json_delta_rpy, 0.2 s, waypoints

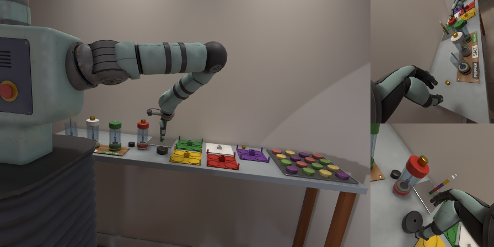R 411 -326 944, -1 1 -100, 98 21 -1, 68, tips 12 -1 105, 20 79 106, 6 80 105. L 371 262 1046, 0 -1 -100, -77 64 0, 23, tips 13 -21 105, 20 -57 105, 5 -57 105. Base. Camera -521 -509 1244, 97 9 -24, 11 -99 8

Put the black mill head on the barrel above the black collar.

{"right": {"position": {"x": -0.1, "y": -3.4, "z": -31.1}, "rotation": {"roll": -0.5, "pitch": -0.4, "yaw": -1.7}, "thumb": {"thumb_x": 0.1, "thumb_y": 0.8, "thumb_z": 0.0}, "index": {"index_x": 0.0, "index_y": 0.2, "index_z": 0.0}, "middle": {"middle_x": 0.0, "middle_y": 0.2, "middle_z": 0.0}}, "left": {"position": {"x": 0.0, "y": 0.0, "z": -0.1}, "thumb": {"thumb_x": 0.1, "thumb_y": 0.2, "thumb_z": -0.2}, "index": {"index_x": 0.0, "index_y": -0.1, "index_z": 0.0}, "middle": {"middle_x": 0.0, "middle_y": -0.3, "middle_z": 0.0}}, "base": {"forward": 0.0, "left": -0.2, "turn_left": 0.0}}
